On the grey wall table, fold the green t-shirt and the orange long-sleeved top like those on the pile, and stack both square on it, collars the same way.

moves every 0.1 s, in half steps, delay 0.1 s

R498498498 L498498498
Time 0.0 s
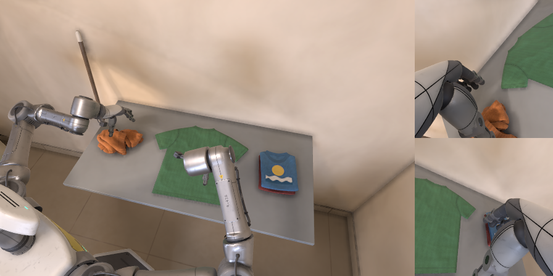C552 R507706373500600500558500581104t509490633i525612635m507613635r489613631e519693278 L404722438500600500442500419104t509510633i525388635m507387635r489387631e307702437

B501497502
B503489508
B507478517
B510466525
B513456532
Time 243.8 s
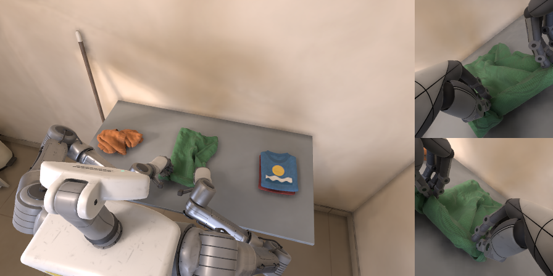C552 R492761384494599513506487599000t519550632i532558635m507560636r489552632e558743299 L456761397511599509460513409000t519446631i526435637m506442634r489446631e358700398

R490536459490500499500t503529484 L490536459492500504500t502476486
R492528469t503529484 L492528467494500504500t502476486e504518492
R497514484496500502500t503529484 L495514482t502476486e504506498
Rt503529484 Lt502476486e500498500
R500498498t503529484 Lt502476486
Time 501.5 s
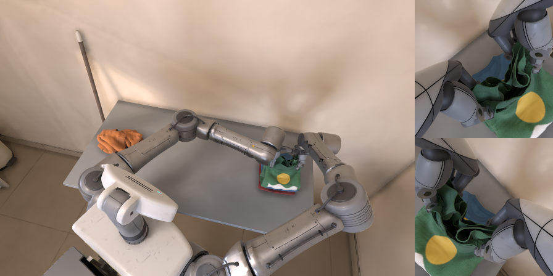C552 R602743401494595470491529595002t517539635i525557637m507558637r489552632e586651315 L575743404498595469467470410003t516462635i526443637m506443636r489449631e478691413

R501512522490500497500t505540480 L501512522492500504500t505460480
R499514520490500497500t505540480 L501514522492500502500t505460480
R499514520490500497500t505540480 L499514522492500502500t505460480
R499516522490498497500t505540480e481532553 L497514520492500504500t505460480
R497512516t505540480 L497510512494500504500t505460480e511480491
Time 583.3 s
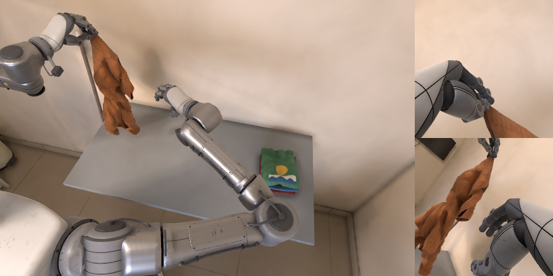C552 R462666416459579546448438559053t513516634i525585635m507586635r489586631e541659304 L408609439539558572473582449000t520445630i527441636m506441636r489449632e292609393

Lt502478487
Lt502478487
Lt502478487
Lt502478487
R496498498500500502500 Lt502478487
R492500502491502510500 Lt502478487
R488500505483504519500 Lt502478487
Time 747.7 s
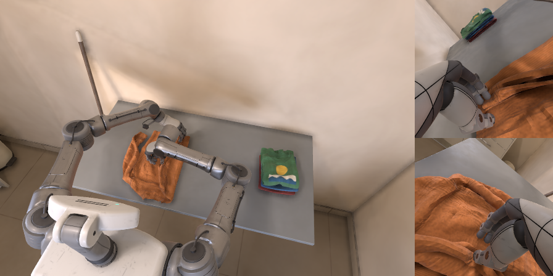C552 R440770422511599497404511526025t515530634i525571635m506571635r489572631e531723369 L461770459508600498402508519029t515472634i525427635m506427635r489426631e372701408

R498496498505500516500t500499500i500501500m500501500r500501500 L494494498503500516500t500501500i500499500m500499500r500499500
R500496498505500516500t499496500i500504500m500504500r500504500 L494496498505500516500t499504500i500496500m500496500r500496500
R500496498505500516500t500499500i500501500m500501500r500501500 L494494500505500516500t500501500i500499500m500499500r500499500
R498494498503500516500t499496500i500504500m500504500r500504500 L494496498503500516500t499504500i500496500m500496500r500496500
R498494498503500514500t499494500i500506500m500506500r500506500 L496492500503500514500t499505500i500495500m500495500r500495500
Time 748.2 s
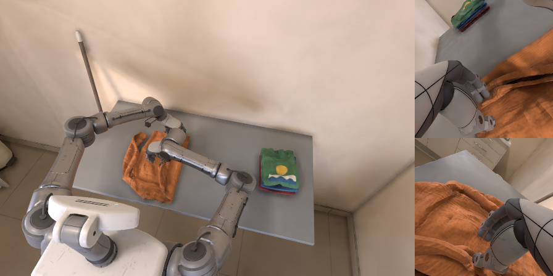C552 R439769422496600501404496527031t515527634i525574635m506575635r489575631e535729365 L458769460494600502402493519035t514475634i525423635m506424635r489423631e375696409

R500478498504502508500t499493500i500507500m500507500r500507500 L496478496502498508500t499505500e512478501
R502458496502504504500 L496456494500496500500
R500446494500504502500 L496444494500496496500
R502448494500504500500 L494446494500496496500
R521458489500508498500 L476458493500492496500
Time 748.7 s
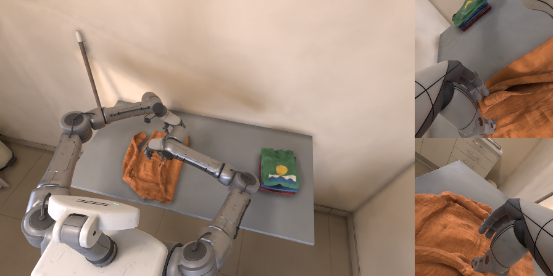C552 R439759422492600502405491529045t514521634i525581635m506581635r489582631e538726365 L457759459492600502402492517044t514479634i525419635m506419635r489418631e373689409

R541470480500512500500 L454470491498488496500
R551476477500512500500 L442476491498488496500e440482491
R554476475500512500500 L440476491500488496500e441480489
R554476475500512500500 L440476491500488498500e441482485
R554478475498512500500i500499500m500499500r500499500 L440476491498486498500i500501500e445486485
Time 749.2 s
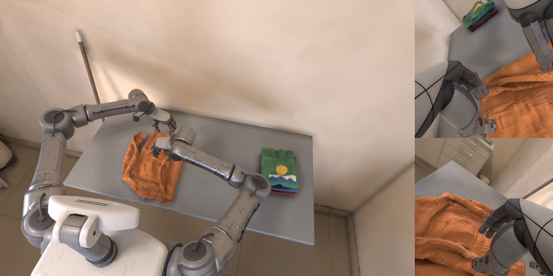C552 R450753418492600504408491539045t514521634i525581635m506581635r489582631e547724360 L445753457495600501400495507044t514479634i525419635m506419635r489418631e359684406

R553478477498512500500 L440478491498486496500e445486483
R553478477500512500500 L438478490500488496500e445488481
R554478475500512500500e544480467 L438476490500488498500e447486479
R554478475498512498500t500501500e542480466 L440476491498488498500t500499500m500501500r500501500e451486477
R554476475498512498500e540482464 L442476491500488496500
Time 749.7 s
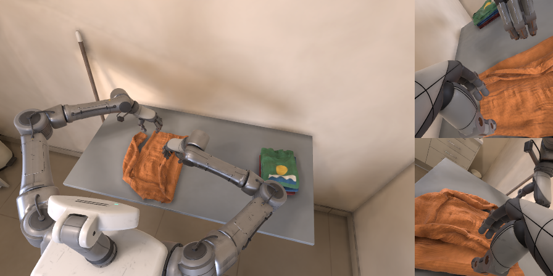C552 R465748412492600504413491549044t514520634i525580635m506581635r489581631e559721350 L429748455498600501400498495044t514480634i525420635m506419635r489418631e342679400

R551478477500512500500e536486464 L442480491500488498500
R533486484500508500500 L462486494
R514494493 L486492497498498500500
hold
hold
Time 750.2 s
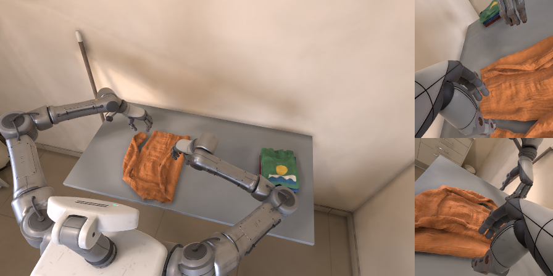C552 R473744408493600504417491555043t514521634i525580635m506581635r489581631e567718343 L420744454499600500401499488043t514479634i525420635m506420635r489419631e332675395

hold
hold
hold
L500498496
R500498498
hold
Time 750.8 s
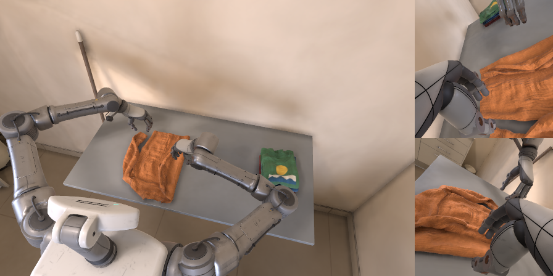C552 R473744408493600504417492555043t514521634i525580635m506581635r489581631e567718343 L420744454499600500401499488043t514479634i525420635m506420635r489419631e332676395

hold
B500503500
B499514500
B498531500
B497545500
B497552500
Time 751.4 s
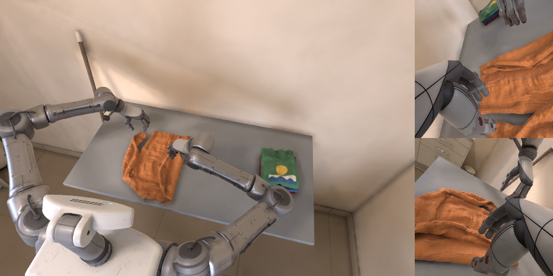C552 R467744409492600504417491555043t514521634i525580635m506581635r489581631e561718344 L413744455498600500401498489043t514479634i525420635m506420635r489419631e327675396

B497551500
B497543500
B498528500
hold
hold
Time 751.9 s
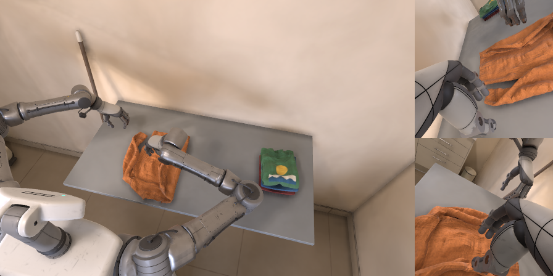C552 R443744413494600504417492555043t514521634i525580635m506581635r489581631e539718348 L389744459500600500401500488043t514479634i525420635m506420635r489419631e304676400

hold
hold
hold
hold
hold
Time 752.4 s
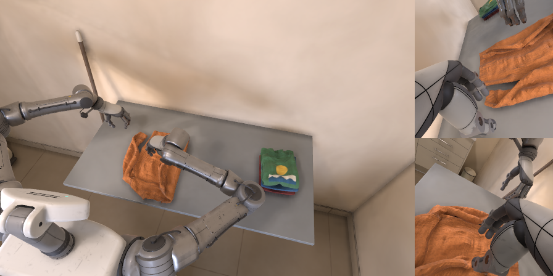C552 R444744413493600504417492555043t514521634i525580635m506581635r489581631e538718348 L391744459499600500401499488043t514479634i525420635m506420635r489419631e303676400

hold
R502498502 L502498492t500499500
R501500522500500498500t500501500i500499500m500499500r500499500 L500500472i500501500r500501500
R499502546498500496500t500502500i500498500m500498500r500498500 L499500452500502498500m500501500
R499502558t500505500m500499500 L500500440t500496499
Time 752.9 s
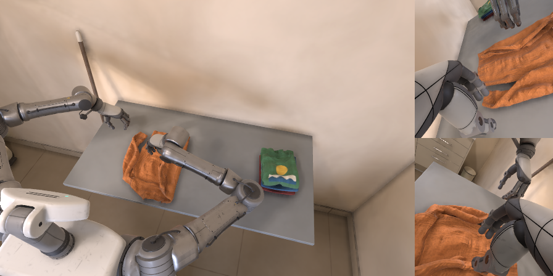C552 R444744417494600504416493554042t514521634i525580635m506580635r489581631e537717349 L391744456499600500401499489042t514478634i525420635m506420635r489420631e302675399

R498500562498500496500t500501500m500499500 L500502438500502498500t501492499i500503500m500502500r500501500
R498500560498500496500t500503500i500498500m500499500r500499500 L500502438500502498500t500499500i500499500m500499500r500501500e477492483
R500500560498500496500t500501500m500498500r500498500 L500500438500502496500t500497500i500502500m500501500r500502500e479490483
R500500560t500504500m500499500 L500500438t499503500m500501500r500501500
R501502558500502496500t501508498i500496499m500498499r500498500 L502500438500502498500i500501500r500501500
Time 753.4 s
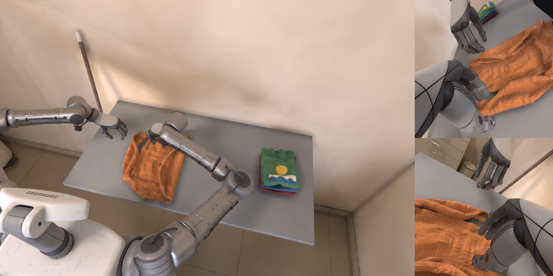C552 R444745435497600501416497554036t514525634i525577635m506578635r489578631e527714361 L391745438502600501400502490036t515474634i525422635m506421635r489422631e293672392

R500500560498502496500t500501500i500499500m500499500 L502502440498502498500t500502500i500501500m500502500r500501500
R498502560498500496500i500499500m500499500 L502504440498502498500
R487510557500498496500t499496501m500499501 L507508442500504498500t500497500m500501500
R477518555500498496500m500499500r500499500 L517512445500506496500t500492499i500503500m500501500r500501500
R473522555m500499500 L521516445500506496500t500501500i500499500m500499500e504506504
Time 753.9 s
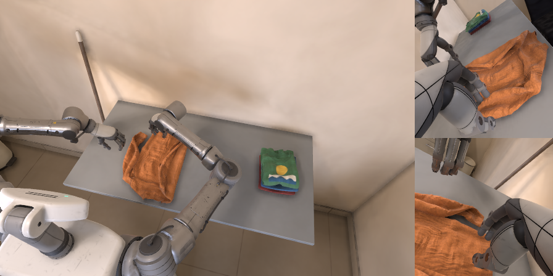C552 R442748451501600498416502554033t515526634i525575635m506576635r489576631e515712370 L393747424504600501400504493033t515473634i525424635m506423635r489423631e289672388

R471520554500498498500t500501500i500499500m500498500r500499500 L523518447498504496500t500497500i500503500m500502500r500501500e506506506
R471522554500498496500 L523518447500504496500t499503501i500500501m500501500
R471520554500498496500r500499500 L521518445500504496500t500501500i500501500r500501500
R471522554500498496500i500499500 L521516445500506496500t500501500m500501500
R473520549 L521514449500506496500
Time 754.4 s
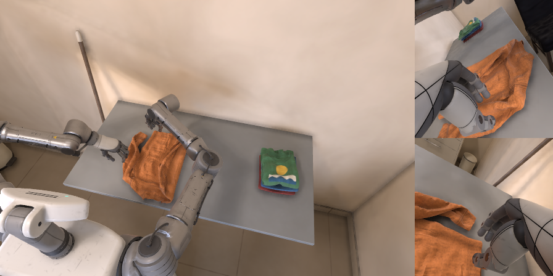C552 R435753464503600497415505552031t515527634i525574635m506574635r489575631e501711378 L398752412507600501400507497033t515474634i525425635m506424635r489424631e289674389

R482512529 L514510467
hold
L504498494
R504498496
hold
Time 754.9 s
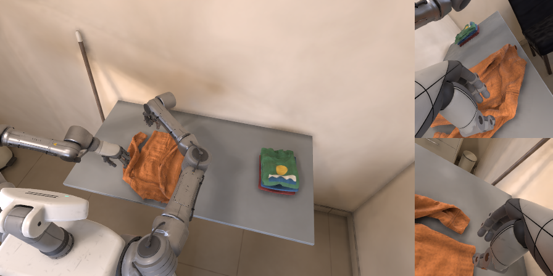C552 R432756470504600497415505552031t515527634i525574635m506574635r489575631e491709382 L400753406508600501400508499032t515473634i525425635m506425635r489424631e289677390

hold
hold
L502500498
R502498498 L502500498
hold
hold
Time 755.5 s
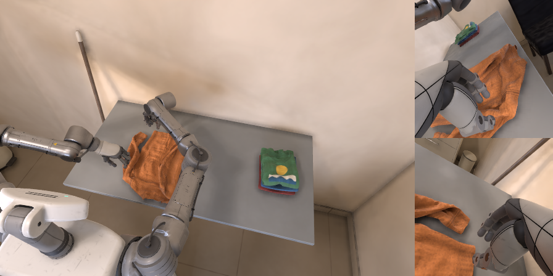C552 R432756470504600497415505552031t515527634i525574635m506574635r489575631e491710382 L400753407509600501400509499032t515473634i525425635m506425635r489424631e289677390

hold
R498508498500494500500t500501500m500499500r500499500 L504510492500502500500t500499500r500501500
R496520498500490500500i500499500 L507522488500504500500t500495499i500502500m500501500
R494526498500488500500 L507528486500504500500t500501500i500499500m500499500
R494526498500490500500t500501500 L507526486500504500500t500496500i500502500m500501500
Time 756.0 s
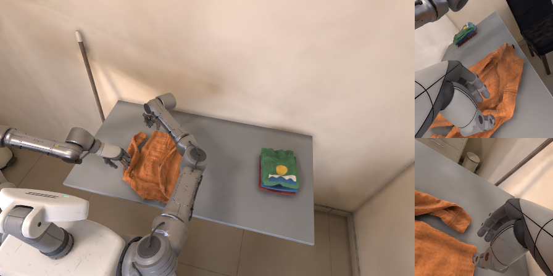C552 R431760471504600497412505547029t515528634i525573635m506573635r489574631e488711383 L401757405509600500400509501029t515471633i525426635m506426635r489425631e290680391

R494524498500490500500 L509526486500504500500t500502501i500501500
R494524496502490500500 L509526486500504500500t500497500i500502500
R496522496502492500500 L505526490500504500500t500502500i500500501
R500520496500496500500 L502524494
R500518498 L502524496500502500500
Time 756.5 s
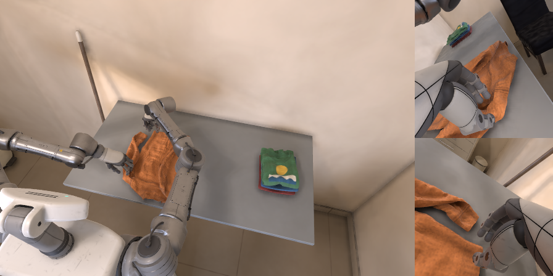C552 R429766471504600498409505541028t515528634i525573635m506573635r489574631e484713383 L402764403509600499400509504029t515472634i525426636m506426635r489425631e291686393

R500518498500498500500 L502524496i500500499
R500518496 L502524494500502500500
R500516496 L502522494
L502514496
hold
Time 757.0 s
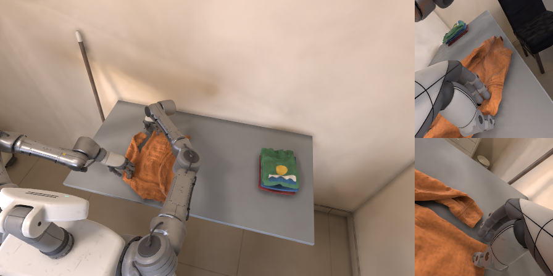C552 R429771471505600498408505540028t515528634i525573635m506573635r489574631e482715383 L402770403509600499401509505030t515473634i525426635m506426635r489425631e292691394

R500498496
hold
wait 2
R502496494
hold
hold
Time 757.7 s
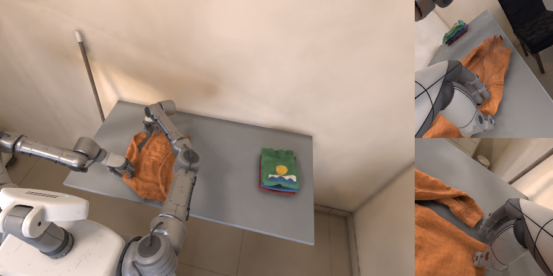C552 R429771471505600498408505540028t515528634i525573635m506573635r489574631e482715383 L402771403509600499401509505030t515473634i525426635m506426635r489425631e292691394

hold
R502500496 L500500496
R502502496
R502504496 L502502496
R500504496
R500504496 L502500498
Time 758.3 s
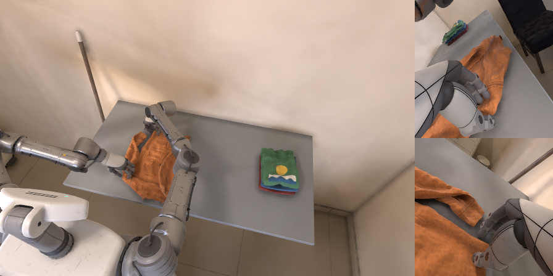C552 R429772471505600498408505540028t515528634i525573635m506573635r489574631e482716383 L402771403509600499401509505030t515473634i525426635m506426635r489425631e292691394

R502504496 L502500498
R502504494 L502502498
hold
hold
Ri500500501 L502502496
